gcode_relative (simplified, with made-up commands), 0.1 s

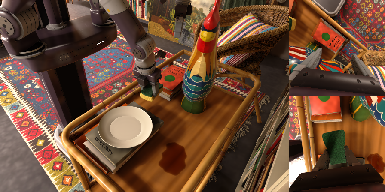R 434 74 790, -3 24 -97, 99 12 -1, 47. L 364 377 930, 0 -1 -100, -43 90 -1, 94. Camera 805 -414 1284, -48 59 -65, 77 64 1

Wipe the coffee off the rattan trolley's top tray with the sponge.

T1 G91 G1 X18.1 Y-7.6 Z1.5 A-0.4 B-0.2 C-6.1 S45.0
